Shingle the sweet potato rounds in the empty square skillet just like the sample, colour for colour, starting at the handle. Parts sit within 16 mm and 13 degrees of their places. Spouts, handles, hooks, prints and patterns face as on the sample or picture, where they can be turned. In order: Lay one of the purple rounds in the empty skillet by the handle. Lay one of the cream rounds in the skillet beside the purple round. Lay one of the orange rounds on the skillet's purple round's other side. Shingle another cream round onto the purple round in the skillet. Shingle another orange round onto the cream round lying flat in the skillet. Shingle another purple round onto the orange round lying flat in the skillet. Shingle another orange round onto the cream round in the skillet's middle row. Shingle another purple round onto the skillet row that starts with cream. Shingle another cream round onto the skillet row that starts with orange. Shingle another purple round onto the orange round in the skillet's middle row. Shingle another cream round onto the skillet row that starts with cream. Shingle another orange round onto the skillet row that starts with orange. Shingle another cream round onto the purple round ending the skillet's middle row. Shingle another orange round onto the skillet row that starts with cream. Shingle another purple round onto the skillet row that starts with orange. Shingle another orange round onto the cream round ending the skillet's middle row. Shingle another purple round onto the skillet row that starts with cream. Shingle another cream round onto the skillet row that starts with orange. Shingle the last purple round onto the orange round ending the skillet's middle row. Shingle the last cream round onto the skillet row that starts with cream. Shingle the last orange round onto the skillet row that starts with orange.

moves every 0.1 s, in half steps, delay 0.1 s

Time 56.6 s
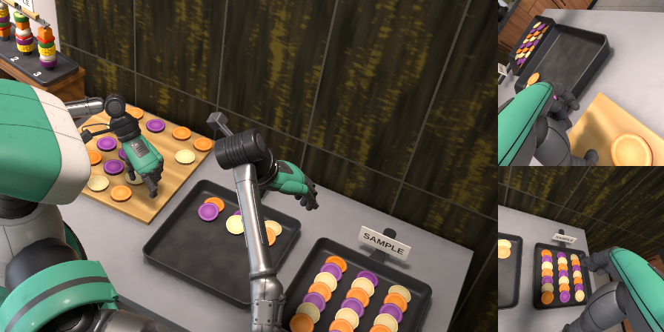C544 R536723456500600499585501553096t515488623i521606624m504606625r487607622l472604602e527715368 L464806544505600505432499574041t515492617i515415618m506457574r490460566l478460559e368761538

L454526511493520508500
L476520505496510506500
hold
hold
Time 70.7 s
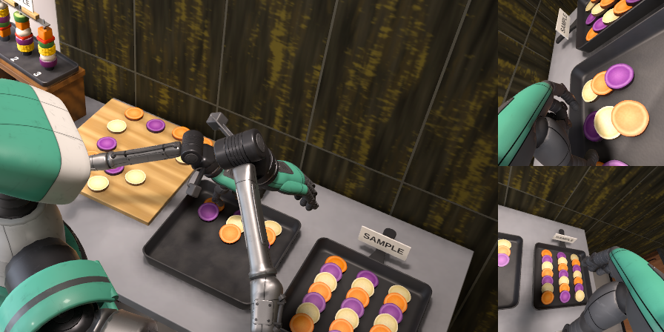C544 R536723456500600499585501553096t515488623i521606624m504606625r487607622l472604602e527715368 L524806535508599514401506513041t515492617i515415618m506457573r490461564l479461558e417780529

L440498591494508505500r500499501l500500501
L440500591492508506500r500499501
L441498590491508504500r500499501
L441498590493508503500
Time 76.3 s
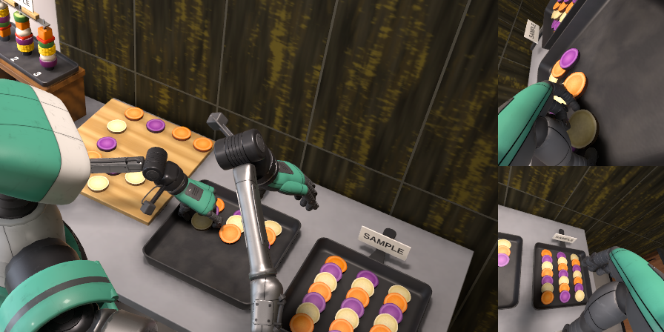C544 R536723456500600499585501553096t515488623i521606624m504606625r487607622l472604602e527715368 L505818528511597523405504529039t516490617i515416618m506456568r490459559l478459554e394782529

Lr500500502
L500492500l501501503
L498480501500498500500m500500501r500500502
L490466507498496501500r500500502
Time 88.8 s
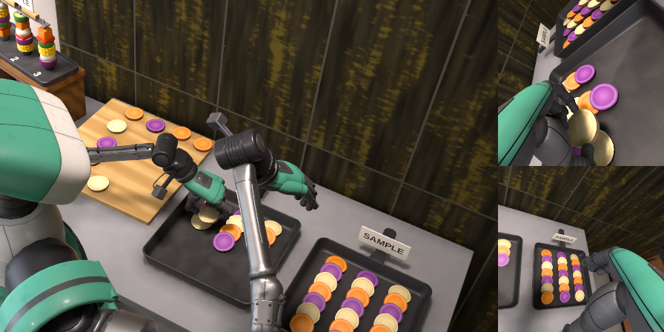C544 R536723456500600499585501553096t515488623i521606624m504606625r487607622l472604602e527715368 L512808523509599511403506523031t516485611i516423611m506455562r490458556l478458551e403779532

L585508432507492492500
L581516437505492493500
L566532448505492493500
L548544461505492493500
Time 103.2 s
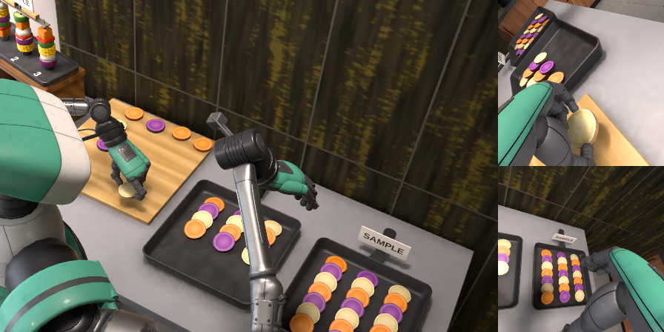C544 R536723456500600499585501553096t515488623i521606624m504606625r487607622l472604602e528715368 L460808539502600505423498564031t515484610i516422611m506455563r490457556l478458551e360747540

L576500455505494493500e550562503
L581500448505496493500
L589498444506496495500
L592498442508494494500
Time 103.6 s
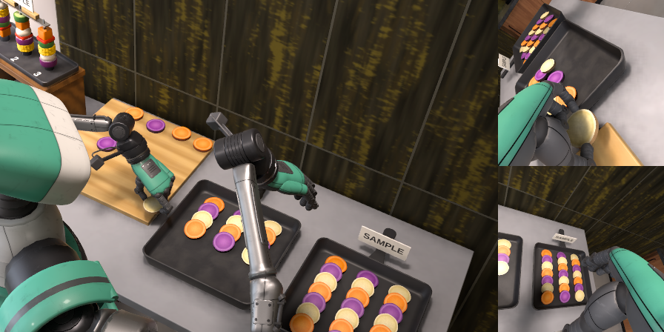C544 R536723456500600499585501553096t515488623i521606624m504606625r487607622l472604602e528715369 L477808528505599509421498561031t515484610i516422611m506455563r490457556l478458551e372757543

L592498442508494494500
L591498441508494494500
L589502441506494495500
L587510445506494495500t501494499r500499500
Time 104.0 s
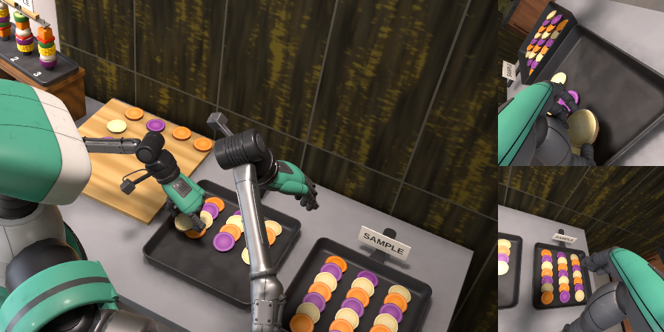C544 R536723456500600499585501553096t515488623i521606624m504606625r487607622l472604602e528715369 L498808516507599515418498558031t515484610i516422611m506455563r490457556l478458551e392772539

L582520449508494494500
L564536458508494494500
L543546470506496495500
L520542486505496496500
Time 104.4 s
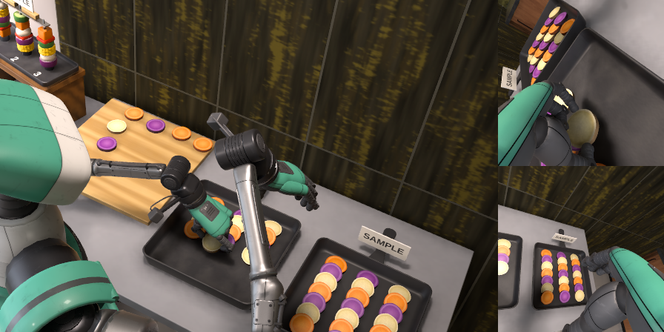C544 R536723456500600499585501553096t515488623i521606624m504606625r487607622l472604602e528715369 L514814506509598520416497554031t516484610i516422611m506455563r490457556l478458551e409779531

L505532497505496496500t501496500i500504499
L500520500t500499500i500501500
L500510500t500501501i500500501
L498504501t499501503i500499503
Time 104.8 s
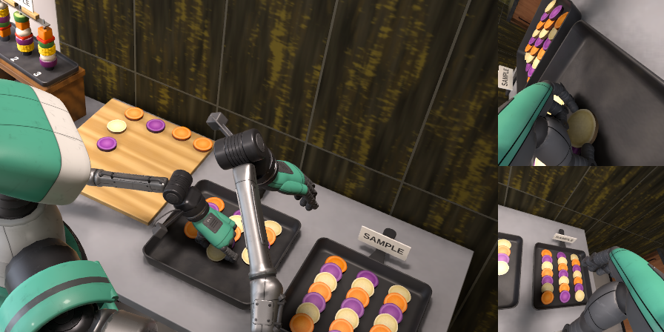C544 R536723456500600499585501553096t515488623i521606624m504606625r487607622l472604602e528715369 L516819504511597523415498552032t516485610i516422611m506455563r490457556l478458551e411782528

L497498499t499501504i500498504
L499490498t499502505i500498505
L499488498t500502505i500498505
Lt501502503m500500501
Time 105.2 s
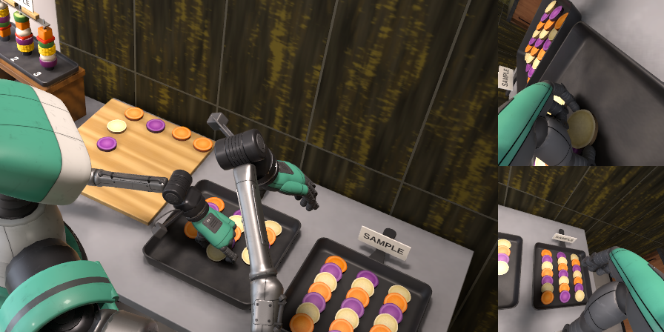C544 R536723456500600499585501553096t515488623i521606624m504606625r487607622l472604602e528715368 L516818504511597523415498552036t515488615i515419616m506455563r490457556l478458551e410782528

Lt501502501i500498501m500501505r500500503l500501501
L498498501t500502500i500497500m500502507r500502506l501502505
Lt500502500m500501508r501504505l500501504
L500496500m500500506r500502505l500500504
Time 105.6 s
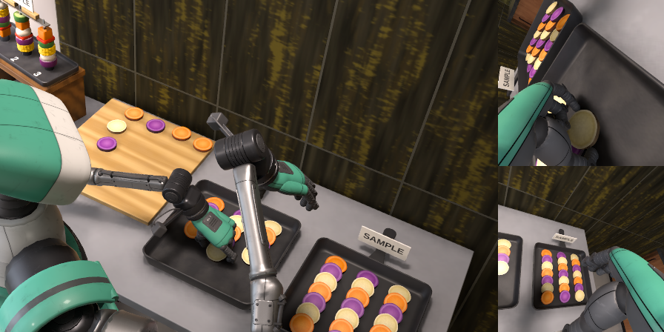C544 R536723456500600499585501553096t515488623i521606624m504606625r487607622l472604602e528715368 L515817504511597523415498552039t516490617i515416618m506457569r490458560l478460554e410782528

L500486500t500501500r500499503l501501504
L498470505498496501500m500500502r500499503
L497458521497488499500t499501500r500500502l501501503
L496454542496482500500
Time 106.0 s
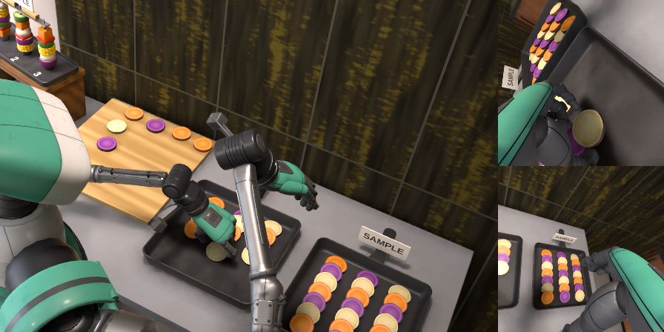C544 R536723456500600499585501553096t515488623i521606624m504606625r487607622l472604602e528715369 L515813505511597522414498550041t516491617i515415618m506456574r490459564l479461558e411781529

L493460568496478500500r500501501
L489472587494476501500
L486486600494474501500
L485494603496474500500
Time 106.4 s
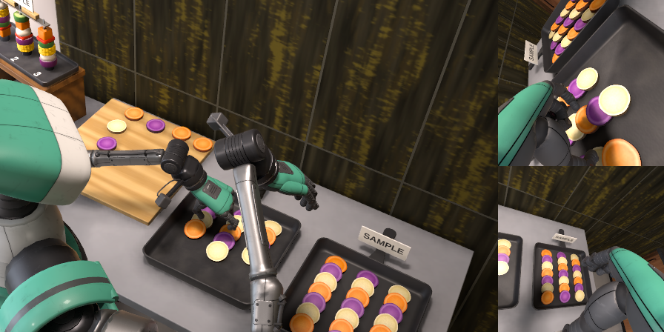C544 R536723456500600499585501553096t515488623i521606624m504606625r487607622l472604602e528715368 L513806521507598520406500535041t515492617i515415618m506457574r490460566l479461560e408778533

L487496602495474498500
L487498602495474498500
L488498604494474501500
L488498604494474501500
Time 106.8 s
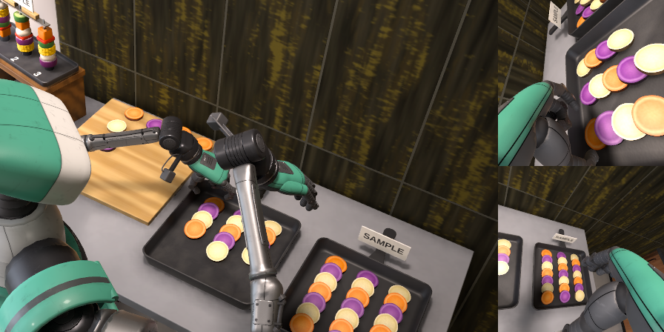C544 R536723456500600499585501553096t515488623i521606624m504606625r487607622l472604602e528715368 L510806543504599516401501516041t515492617i515415618m506457574r490460566l479461560e403775537

L488498604496474500500
L487500602496474500500
L487498602496474500500
L488496604496474500500
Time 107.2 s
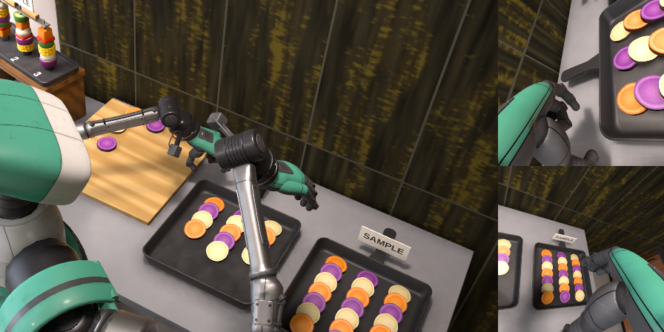C544 R536723456500600499585501553096t515488623i521606624m504606625r487607622l472604602e528715368 L507806565501599512400501497041t515492617i515415618m506457574r490460566l479461560e403772539

L487498602496474500500
L487500602495474498500
L488506595496474500500
L489512583497476499500
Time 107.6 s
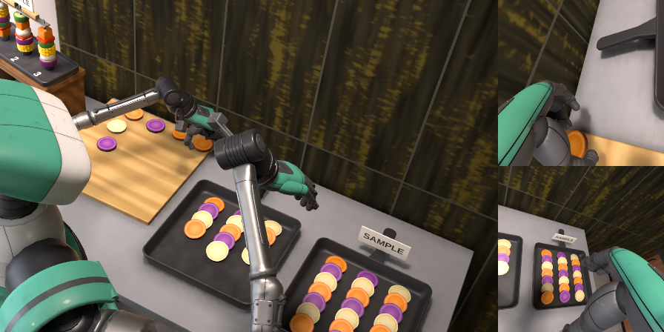C544 R536723456500600499585501553096t515488623i521606624m504606625r487607622l472604602e528715368 L504806587499600507403501477041t515492617i515415618m506457574r490460566l479461560e406768542

L493522559497480499500
L496526538498486501500
L499516516500492500500
L500504504
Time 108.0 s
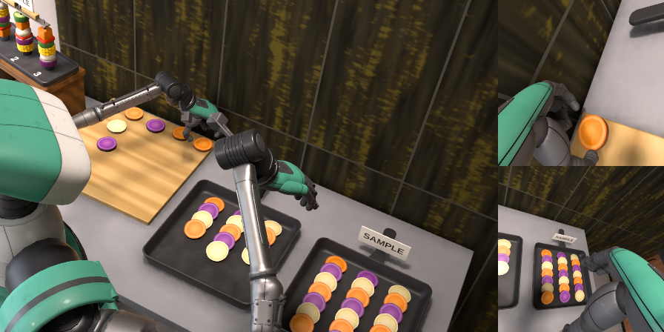C544 R536723456500600499585501553096t515488623i521606624m504606625r487607622l472604602e528715368 L502811599498600504406499465041t515492617i515415618m506457574r490460566l479461560e412766542

hold
hold
hold
L501504497
L501522497
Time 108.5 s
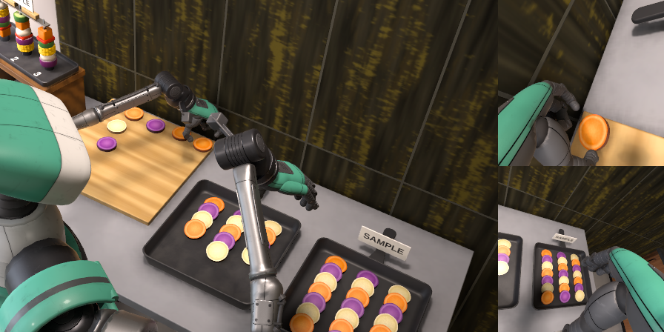C544 R536723456500600499585501553096t515488623i521606624m504606625r487607622l472604602e528715369 L503811599498600505407500464041t515492617i515415618m506457574r490460566l479461560e412766542

L503538496t500498497i500502496
L502538499t501492489i501508489
L500528500t501491494i500505497
L500518500t500496499i500503500m500500499r500500499l500500499
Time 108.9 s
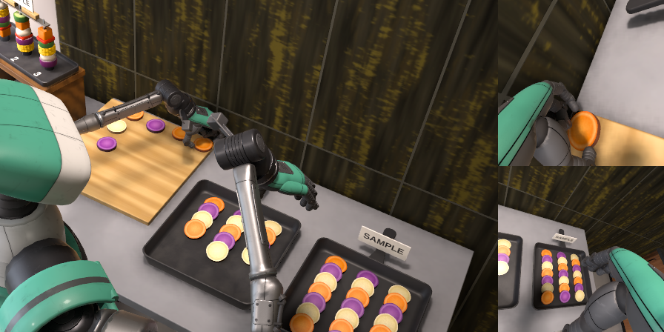C544 R536723456500600499585501553096t515488623i521606624m504606625r487607622l472604602e528715369 L503818599498600505407500464033t515486611i516421611m506457574r490460566l479461560e413768541

L500512500t500501502i499500500m500500501r500499500
Lt500497501i500504498m500500499r500500499
L498508501t501495499i501505497m500500497r500500497l500500497
L498494501t501494500i501506498l501500497
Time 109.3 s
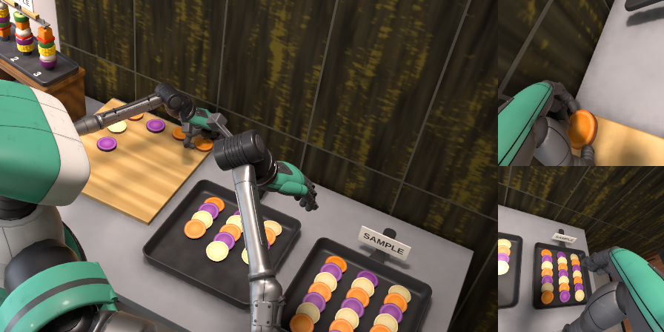C544 R536723455500600499585501553096t515488623i521606624m504606625r487607622l472604602e528715368 L503818599499600505407500464033t515486611i515421611m506457574r490460565l479461559e413768540

L501478497t501493499i501506498m500500497r500500497
L503464488t500493499m500500497r500500497l501499498
L504462480m500500497l500499498
L502478486m500500497r500500497l500500498
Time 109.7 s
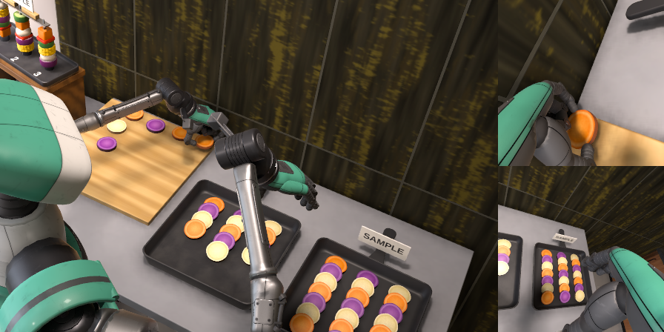C544 R536723456500600499585501553096t515488623i521606624m504606625r487607622l472604602e528715369 L503814597498600505407500464031t515485611i516422610m506456569r490460561l479460555e412768541

Lm500500497r500499497l500500498
L500500500
Lm500500497r500499498l500499498
L501496497
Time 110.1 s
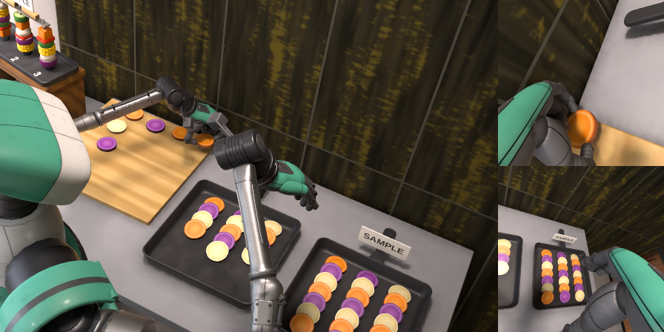C544 R536723456500600499585501553096t515488623i521606624m504606625r487607622l472604602e528715368 L504812596498600505407500464030t515484611i516423610m506456566r490459558l479460553e411768541

L506488480
L512482456502502499500m500499499r499499499l500499499
L520482431502506499500
L525486413503508501500
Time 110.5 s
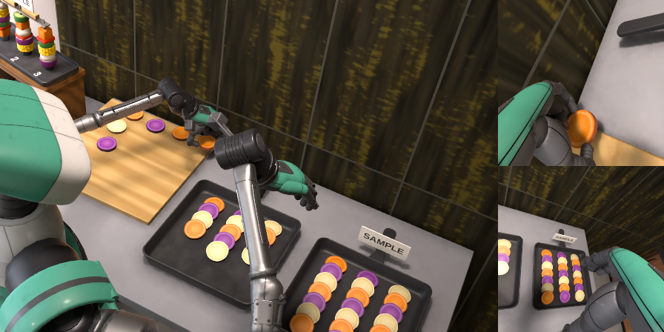C544 R536723456500600499585501553096t515488623i521606624m504606625r487607622l472604602e528715369 L506809590499600506406501465030t515484611i516423610m506456564r490458557l478459551e410769541

L528494402504508500500m500499499r500498499
L530498397505510497500
L531500394505512497500
L529500395504512498500
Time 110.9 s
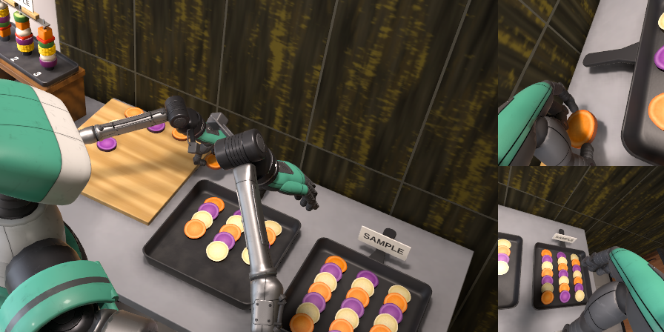C544 R536723456500600499585501553096t515488623i521606624m504606625r487607622l472604602e528715369 L512808569500600509404503472031t515484611i516423610m506455563r490457556l478459551e408773538

L529500395504512498500
L529502395505512497500
L531502394505512497500
L532500396504512498500
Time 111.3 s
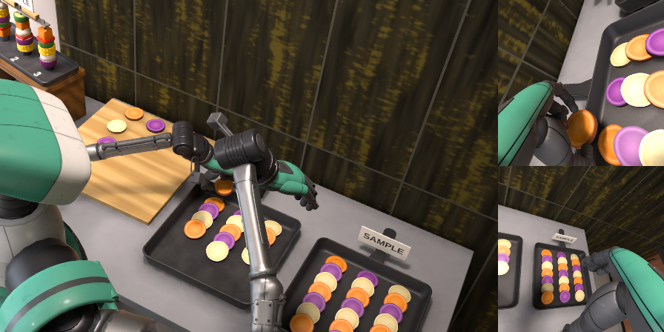C544 R536723456500600499585501553096t515488623i521606624m504606625r487607622l472604602e528715369 L519808546503599513402506481031t515484611i516423610m506455562r490457556l478459551e410778533

L530500397504512498500
L530500397505510497500
L529500395505510497500
L529500395505512497500
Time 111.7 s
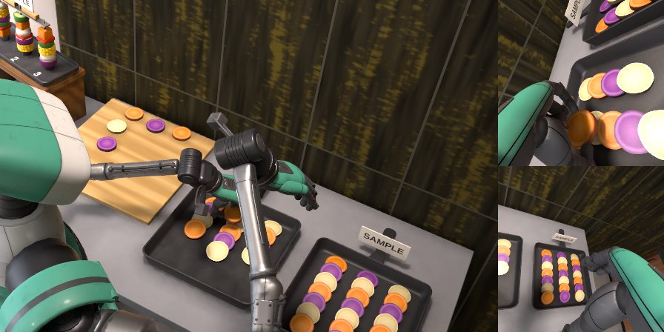C544 R536723456500600499585501553096t515488623i521606624m504606625r487607622l472604602e528715369 L525808523506598516401508489031t515484611i516423610m506455562r490457556l478459551e416782526

L530508397505512497500
L528518402505512497500
L522534421505512497500
L515544444505510497500
